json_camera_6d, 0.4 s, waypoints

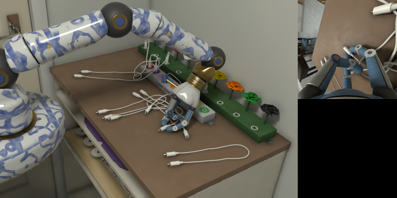R 54 80 1184, -57 81 12, 63 33 71, 23, tips 0 28 102, 13 7 147, -13 7 147. Base. Camera 1585, 4 -83 -55
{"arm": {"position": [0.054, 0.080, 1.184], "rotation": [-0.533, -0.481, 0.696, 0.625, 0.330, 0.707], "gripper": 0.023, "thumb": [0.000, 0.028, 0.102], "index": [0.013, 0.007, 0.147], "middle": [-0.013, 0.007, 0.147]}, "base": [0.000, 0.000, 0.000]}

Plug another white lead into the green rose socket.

{"arm": {"position": [0.053, 0.084, 1.186], "rotation": [-0.532, -0.483, 0.696, 0.624, 0.332, 0.707], "gripper": 0.003, "thumb": [0.000, 0.028, 0.102], "index": [-0.003, 0.000, 0.137], "middle": [0.005, 0.000, 0.137]}, "base": [0.000, 0.000, 0.000]}
